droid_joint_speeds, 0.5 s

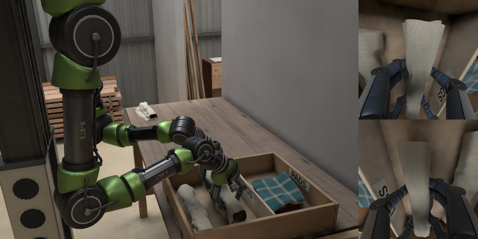R joints -18 -16 116 -12 -51 -158, 454 -109 66, 17 10 -98, -98 -1 -17, 29, tips 0 -24 146, 12 22 147, -12 22 147. L joints -36 -8 110 -28 -58 -136, 454 3 67, 18 -11 -98, 98 1 18, 29, tips 0 23 146, 12 -22 147, -12 -23 147. Torso joints 727. Base. Camera 95 -943 685, 22 91 -35, 97 -25 -4

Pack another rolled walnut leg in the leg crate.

[-0.01, -0.05, -0.02, -0.02, 0.06, 0.04, 0.88, 0.000, 0.000, 0.000, 0.000, 0.000, 0.000, 0.000, 0.000, 0.000, -0.04, -0.04, -0.01, -0.04, 0.03, 0.06, 0.89, 0.000, 0.000, 0.000, 0.000, 0.000, 0.000, 0.000, 0.000, 0.000, 0.000, 0.000, 0.000, 0.000]
